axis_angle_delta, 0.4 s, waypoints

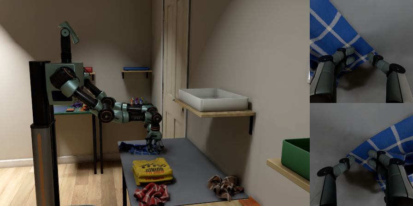R 608 -80 778, 0 7 -100, -82 57 4, 27, tips 0 -22 145, 12 22 147, -12 22 147. L 607 75 778, 1 -6 -100, 79 62 -3, 27, tips 0 22 145, 12 -22 147, -12 -22 146. Base. Camera 431 -1788 1413, 10 98 -18, 100 -10 1

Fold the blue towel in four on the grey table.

right position: 0.1 -0.1 -0.3; rotation: -0.30 0.95 -0.01 0.7; gripper: 1.4; thumb: 0.0 0.6 0.1; index: 0.0 -0.9 0.0; middle: 0.0 -0.8 0.0
left position: 0.0 0.0 -0.4; rotation: -0.34 0.93 -0.16 0.4; gripper: 1.4; thumb: 0.0 -0.7 0.0; index: 0.0 0.8 0.0; middle: 0.0 0.7 0.0
base: 0.0 0.0 0.0
